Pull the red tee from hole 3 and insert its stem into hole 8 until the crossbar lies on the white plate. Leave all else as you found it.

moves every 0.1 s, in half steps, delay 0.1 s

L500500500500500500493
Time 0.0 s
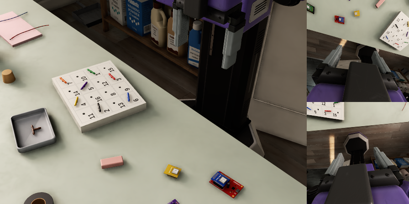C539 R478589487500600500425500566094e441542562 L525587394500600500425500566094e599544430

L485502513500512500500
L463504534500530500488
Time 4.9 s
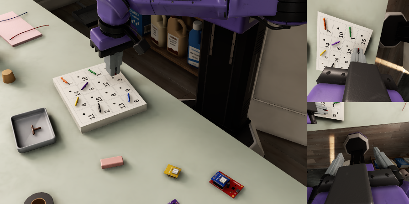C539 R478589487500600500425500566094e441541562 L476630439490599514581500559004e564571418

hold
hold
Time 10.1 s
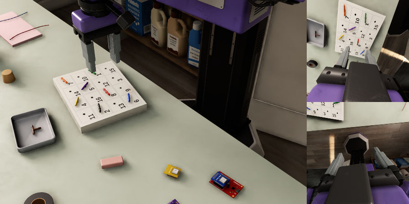C539 R478589487500600500425500566094e441541562 L474615425500600500581500559050e558563424

done
